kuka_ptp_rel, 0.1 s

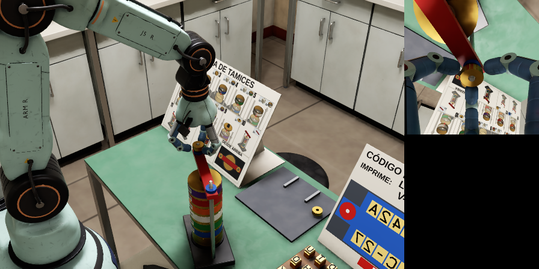R joints 11 1 121 1 54 -107, 360 -68 255, 0 0 -100, -10 99 0, 33, tips 0 -24 133, 21 12 133, -21 12 133. Torso joints 321. Base. Camera -131 -763 922, 47 65 -59, 79 -61 -4

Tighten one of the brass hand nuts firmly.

PTP_REL {A1 0.03, A2 -0.03, A3 0.01, A4 0.03, A5 0.05, A6 -11.25}
GRIP(21.8)
